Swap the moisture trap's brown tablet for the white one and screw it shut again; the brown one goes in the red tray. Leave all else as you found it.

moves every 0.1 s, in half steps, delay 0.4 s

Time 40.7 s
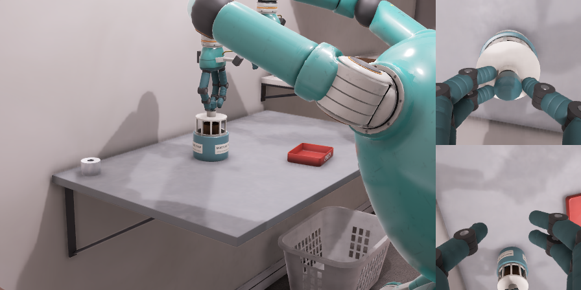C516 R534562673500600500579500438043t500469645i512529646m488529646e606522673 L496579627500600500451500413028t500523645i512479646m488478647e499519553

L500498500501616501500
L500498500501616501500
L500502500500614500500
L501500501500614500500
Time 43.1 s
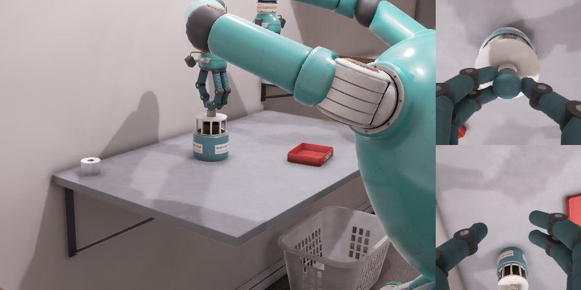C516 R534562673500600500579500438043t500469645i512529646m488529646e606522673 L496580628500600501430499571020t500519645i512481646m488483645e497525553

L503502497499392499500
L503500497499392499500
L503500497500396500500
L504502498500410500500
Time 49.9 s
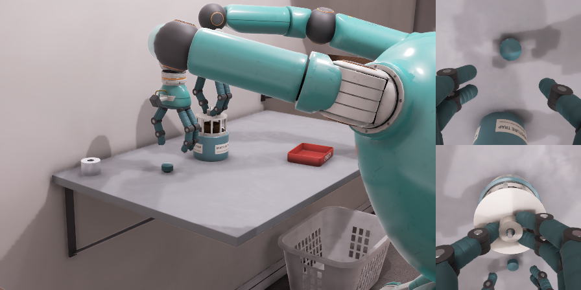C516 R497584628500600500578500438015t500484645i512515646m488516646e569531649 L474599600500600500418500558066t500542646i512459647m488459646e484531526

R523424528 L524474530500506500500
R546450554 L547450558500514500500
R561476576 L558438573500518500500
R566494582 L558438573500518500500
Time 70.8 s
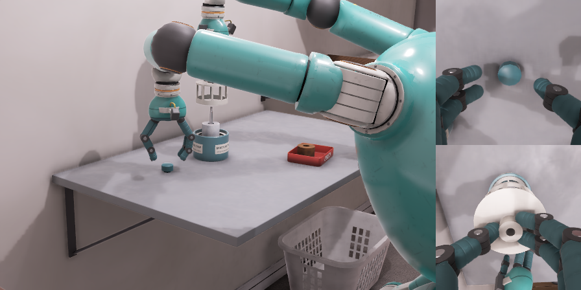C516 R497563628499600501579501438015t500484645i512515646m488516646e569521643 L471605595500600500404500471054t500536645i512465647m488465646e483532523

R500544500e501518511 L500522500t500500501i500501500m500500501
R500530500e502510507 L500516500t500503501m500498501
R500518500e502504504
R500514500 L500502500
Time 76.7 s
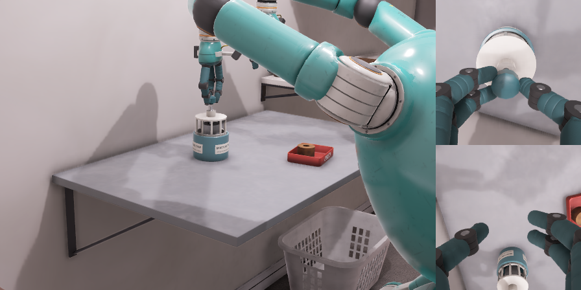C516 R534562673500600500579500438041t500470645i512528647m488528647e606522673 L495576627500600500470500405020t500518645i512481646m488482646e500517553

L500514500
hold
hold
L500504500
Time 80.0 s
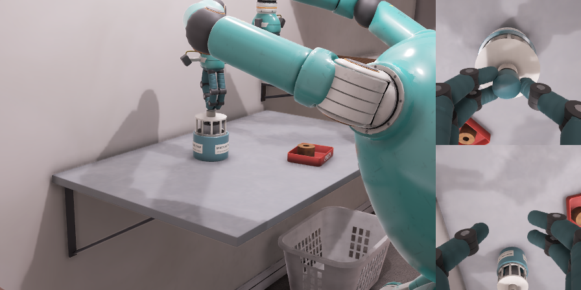C516 R534562673500600500579500438041t500470645i512528647m488528647e606522673 L496580628500600500471500596019t500518644i512482645m488483646e496527554

L499506499501614501500e497504495
L499506499500614500500
L499506499500614500500
L499506499500614500500
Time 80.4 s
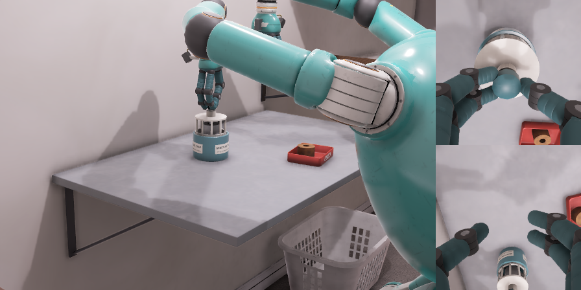C516 R534562673500600500579500438041t500470645i512528647m488528647e606522673 L497580628500600500551500586019t500518645i512482645m488483646e496529554

L499506499501614501500
L499506499500614500500
L497506500500614500500
L497506500500614500500
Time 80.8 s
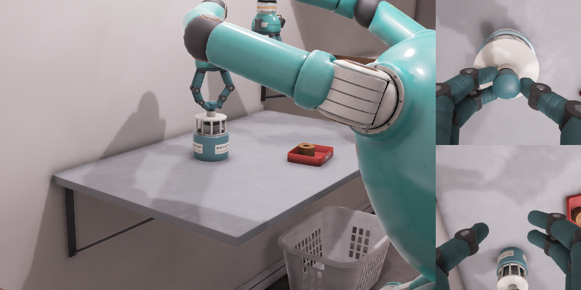C516 R534562673500600500579500438041t500470645i512528647m488528647e606522673 L497580627500600500598500520019t500518645i512482645m488483646e495530554

L497506500500614500500
L499506501500610500500
L499506501500594500500
L500506500500574500500
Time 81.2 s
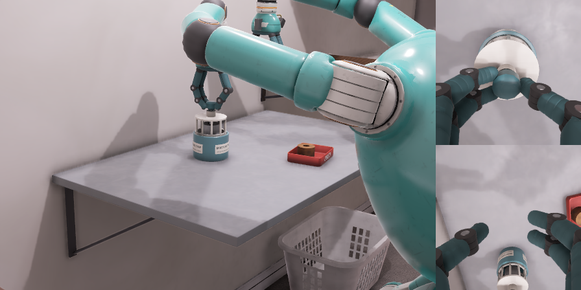C516 R534562673500600500579500438041t500470645i512528647m488528647e606522673 L496580627500600500581500441019t500518645i512482645m488483646e495532554

L501506501500542500500
hold
hold
L501504501t500481492i500514495m500513495
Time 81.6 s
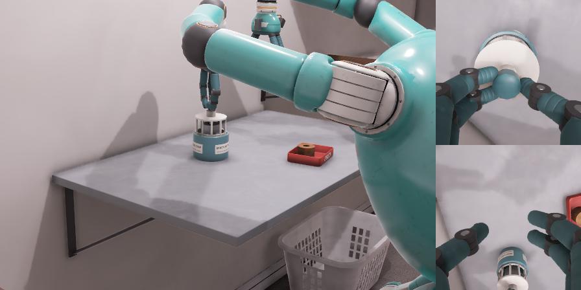C516 R534562673500600500579500438041t500470645i512528647m488528647e606522673 L496580627500600500520500402019t500518644i512482645m488483646e494534554

L501502501t500493498i500505499m500505499e501496501
Lt500501500i500499500m500499500e501494499
L501500501500496500500t500502500i500498500m500498500
L501500501500474500500t500503500i500497500m500497500
L501500501500446500500t500503500i500496500m500496500
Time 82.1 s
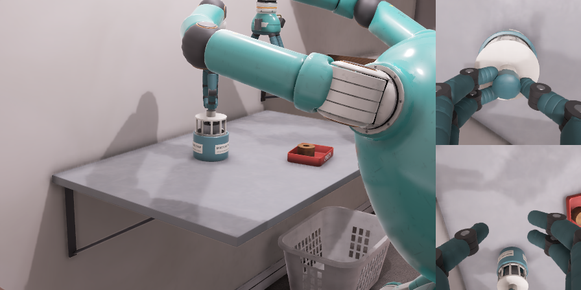C516 R534562673500600500579500438041t500470645i512528647m488528647e606522673 L496580627500600500509500400019t500518645i512482645m488483646e494534554

L501498501499418499500t500505500i500496500m500494500
L500496500499398499500
L500496500500388500500i500498500
L500498500500386500500
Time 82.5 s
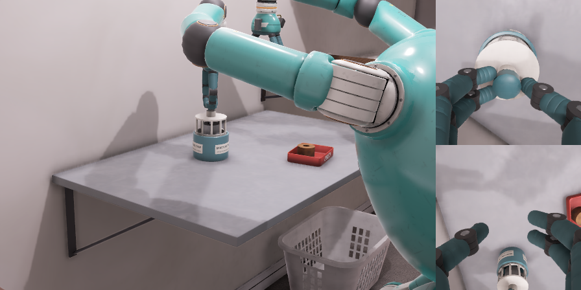C516 R534562673500600500579500438041t500470645i512528647m488528647e606522673 L496580627500600500516500401025t500521645i512479646m488481646e495533554

L500498500500388500500i500499501
L500498500499388499500e503488500
L501498501499386499500
L500498503500386500500
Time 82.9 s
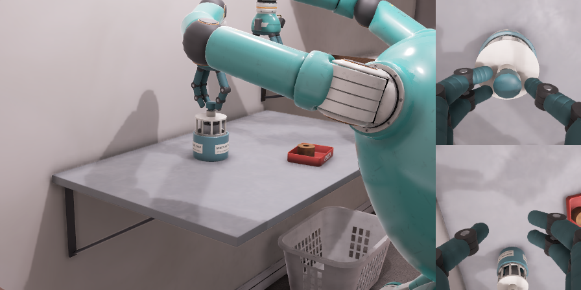C516 R534562673500600500579500438041t500470645i512528647m488528647e606522673 L496579627500600500576500435034t500526645i512476646m488475646e495532554

L499500501500386500500
L500500500500386500500
L500500500499388499500
L500500500499388499500e504486498
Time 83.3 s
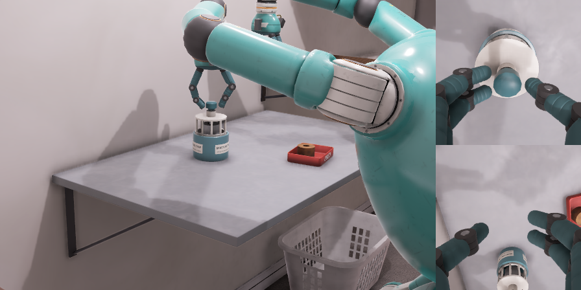C516 R534562673500600500579500438041t500470645i512528647m488528647e606522673 L496579627500600500599500513035t500526645i512474647m488475646e495530554

L499500501500386500500
L499500501500386500500
L499500499499388499500
L499500499499388499500
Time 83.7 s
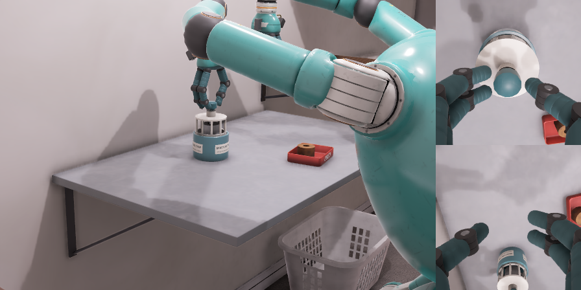C516 R534562673500600500579500438041t500470645i512528647m488528647e606522673 L496579628500600500557500582035t500526645i512474647m488475646e496529554

L500500500500386500500
L499500501500386500500
L499500499499386499500
L499500499499386499500e505484497
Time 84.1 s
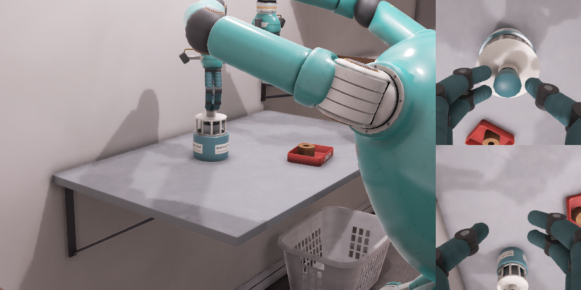C516 R534562673500600500579500438041t500470645i512528647m488528647e606522673 L496579628500600500477500597035t500526645i512474647m488475646e496527553

L500500500500388500500
L500500500500388500500
L500502497499386499500
L501500499499386499500
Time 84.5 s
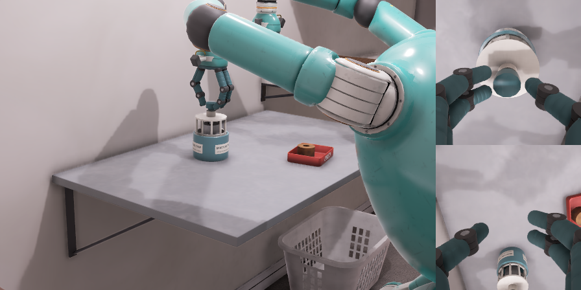C516 R534562673500600500579500438041t500470645i512528647m488528647e606522673 L496579628500600500412500548035t500526645i512474647m488475646e497525553

L500498500500388500500
L500500500500390500500
L500500500500406500500
L500500500499428499500
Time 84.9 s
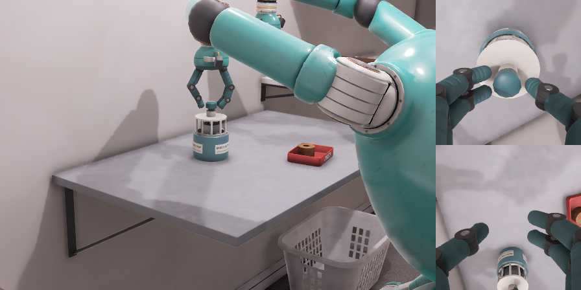C516 R534562673500600500579500438041t500470645i512528647m488528647e606522673 L496579627500600500406500467035t500526645i512474647m488475646e498522553

L501500499500460500500
L500500500500486500500
L500500500
L500500500
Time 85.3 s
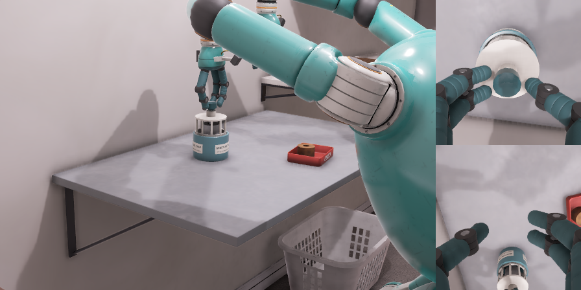C516 R534562673500600500579500438041t500470645i512528647m488528647e606522673 L496579627499600500456500410035t500526645i512474647m488475646e499519553

Lt500497501i500505500m500503501
L499502499t500496501m500504501
Lt500496500i500505500
L499504501t500494500i500506500m500506500
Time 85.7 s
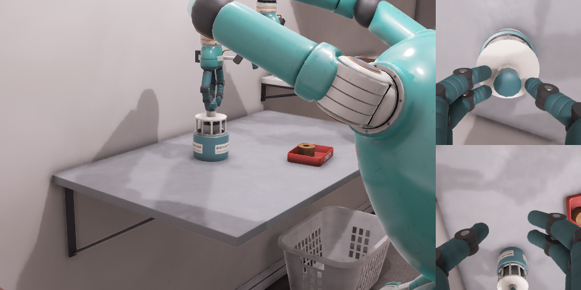C516 R534562673500600500579500438041t500470645i512528647m488528647e606522673 L496579627500600500473500404035t500526645i512474647m488475646e499519553

L499502501500504500500t500497499i500502499m500503499
L500502500500526500500t500489496i500508497m500508497e501498501
L500502500500554500500t500483493i500513495m500512495
L500502500500584500500t500485494i500512496m500510496
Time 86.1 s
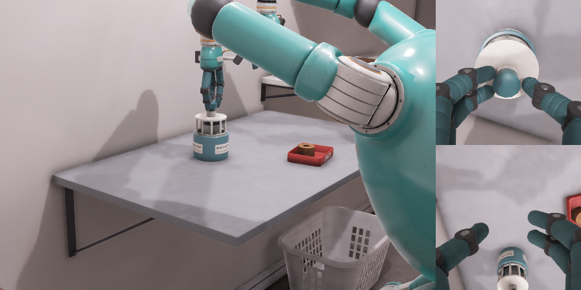C516 R534562673500600500579500438041t500470645i512528647m488528647e606522673 L496579627500600500473500404027t500523646i512479647m488478647e499519553

L499502501500604500500t500484493i500513495m500511496
L500504500501612501500
L500504500501612501500t500483493i500515495m500513496
L500504500500612500500t500480491i500516494m500515495
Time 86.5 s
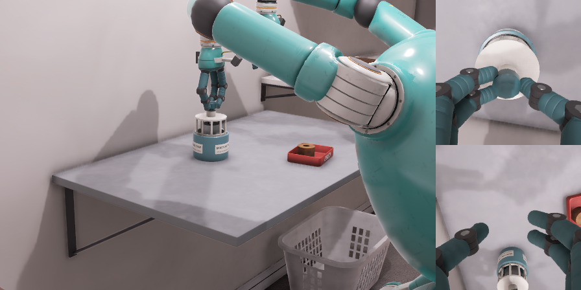C516 R534562673500600500579500438041t500470645i512528647m488528647e606522673 L496580627500600500448500415019t500519645i512482646m488483645e499519553

L500504500499614501500t500478490i500518493m500517494
L500504500499614501500t500477489i500519493m500517493
L500504500500614500500
L501504499500612500500e499504501
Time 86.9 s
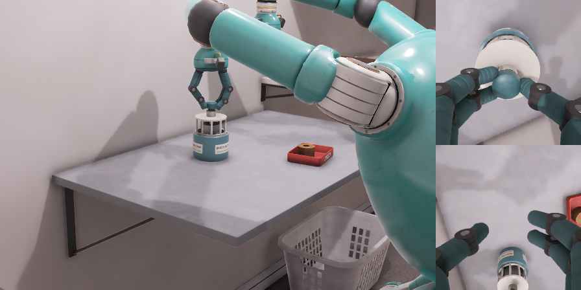C516 R534562673500600500579500438041t500470645i512528647m488528647e606522673 L496580628500600500402500480019t500518644i512482646m488483645e497522553

L501504499501612501500
L501504499501614501500
L500504497500614500500
L499504499500614500500
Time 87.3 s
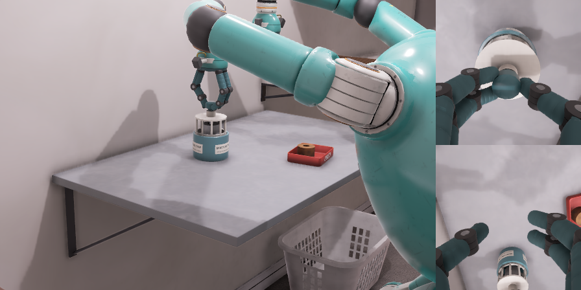C516 R534562673500600500579500438041t500470645i512528647m488528647e606522673 L496580628500600500420500559018t500518644i512483645m488483645e497526554

L499504499501612501500
L499504499501612501500
L499504499501614501500
L499504499501614501500
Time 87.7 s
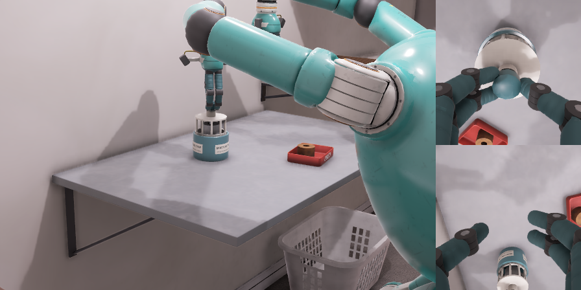C516 R534562673500600500579500438041t500470645i512528647m488528647e606522673 L496580628500600500490500600018t500518644i512483645m488483645e496527554

L497504497501612501500
L497504497500612500500
L497504500500614500500e500502500
L497504500500614500500
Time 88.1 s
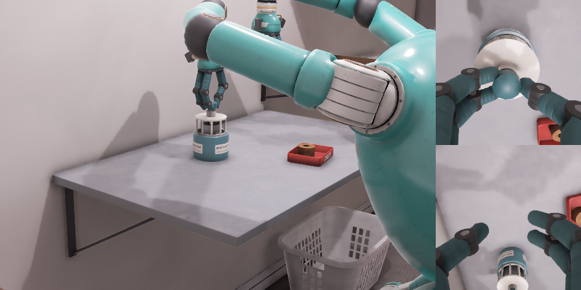C516 R534562673500600500579500438041t500470645i512528647m488528647e606522673 L497580628500600500567500574018t500518644i512483645m488483645e496530554

L497504500500612500500
L497504500500612500500
L497504500500614500500
L497504500500614500500
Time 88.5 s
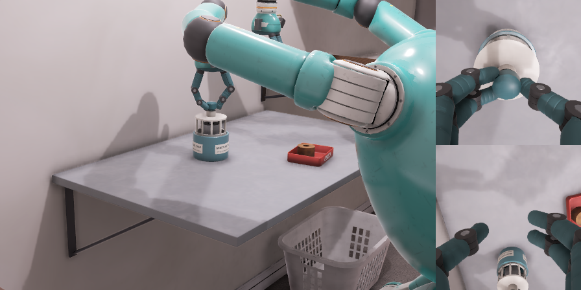C516 R534562673500600500579500438041t500470645i512528647m488528647e606522673 L497580627500600500600500499018t500518644i512483645m488484645e495531554

L497504500500610500500
L499504501500594500500
L499504501500572500500
L499504501500540500500
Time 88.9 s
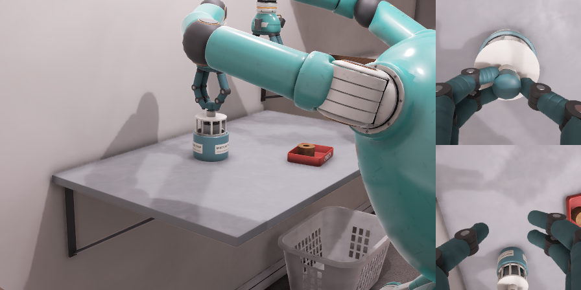C516 R534562673500600500579500438041t500470645i512528647m488528647e606522673 L496580627500600500567500425018t500518644i512483645m488484645e495532554

L499504501500514500500
hold
hold
L500502500t500488495i500510497m500508497
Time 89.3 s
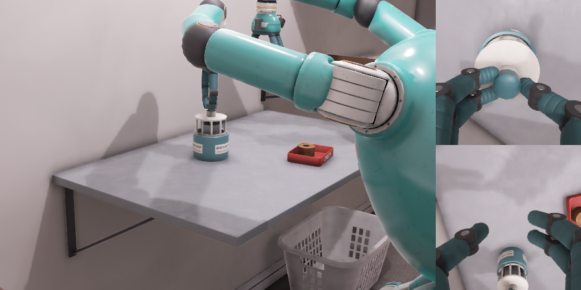C516 R534562673500600500579500438041t500470645i512528647m488528647e606522673 L496580627500600500511500401018t500518644i512483646m488484645e495534554

Lt500501500i500501500m500501500
L500500500t500502500i500499500m500499500
L500500500500494500500t500502500i500497500m500498500
L500500500500472500500t500503500i500496500m500497500
L500498500499446499500t500504500i500495500m500495500
L501496501499418499500t500505501i500494501m500494501
L501498501500396500500e503484500
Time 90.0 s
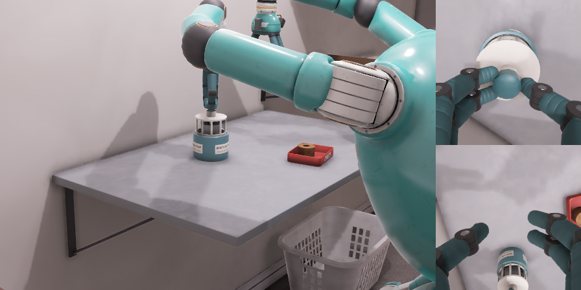C516 R534562673500600500579500438041t500470645i512528647m488528647e606522673 L496580627500600500508500400021t500520645i512481646m488482645e494534554

L501498501500388500500i500498501
L500496500500388500500
L500498500499386499500t500501500
L500500500499386499500m500499500
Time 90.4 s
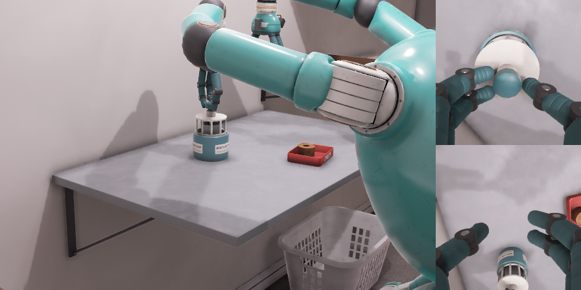C516 R534562673500600500579500438041t500470645i512528647m488528647e606522673 L496580627500600500544500410030t500524645i512476646m488478646e495533554

L501500501500386500500
L500500503500388500500
L499500501500388500500
L500500500500386500500
